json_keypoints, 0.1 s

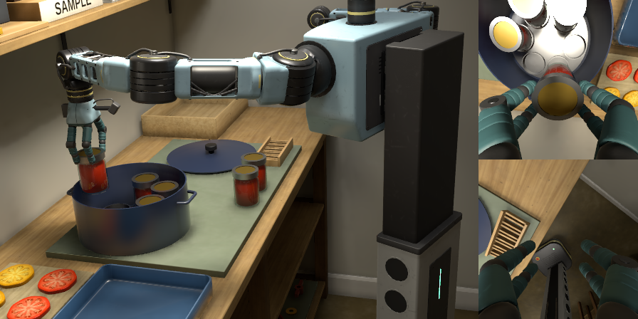R 449 -392 210, 0 0 -100, -55 -84 0, 60, tips 18 -38 131, 19 38 131, -19 39 131, -19 -38 131. L 539 430 238, 0 0 -100, -54 84 0, 53, tips 19 34 131, 19 -36 131, -19 -35 131, -19 34 131. Base. Camera -730 1251 777, 64 -68 -37, -74 -67 -6
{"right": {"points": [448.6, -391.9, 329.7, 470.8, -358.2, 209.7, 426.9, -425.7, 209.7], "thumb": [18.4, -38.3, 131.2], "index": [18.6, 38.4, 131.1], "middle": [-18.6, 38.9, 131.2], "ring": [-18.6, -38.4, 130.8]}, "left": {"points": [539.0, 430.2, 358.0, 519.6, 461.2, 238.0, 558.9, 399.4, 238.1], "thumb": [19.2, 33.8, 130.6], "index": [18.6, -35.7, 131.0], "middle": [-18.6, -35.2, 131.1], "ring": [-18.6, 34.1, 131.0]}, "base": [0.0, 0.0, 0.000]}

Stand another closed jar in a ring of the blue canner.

{"right": {"points": [448.7, -392.1, 329.6, 470.8, -358.5, 209.7, 427.1, -425.6, 209.6], "thumb": [18.3, -38.0, 131.2], "index": [18.6, 38.1, 131.1], "ring": [-18.6, -38.1, 130.8]}, "left": {"points": [537.6, 430.4, 301.3, 523.0, 455.1, 181.2, 554.4, 405.7, 181.5], "thumb": [18.6, 8.4, 123.2], "index": [19.6, 5.3, 115.0], "middle": [-17.6, 4.8, 116.1], "ring": [-17.6, -4.9, 116.0]}}
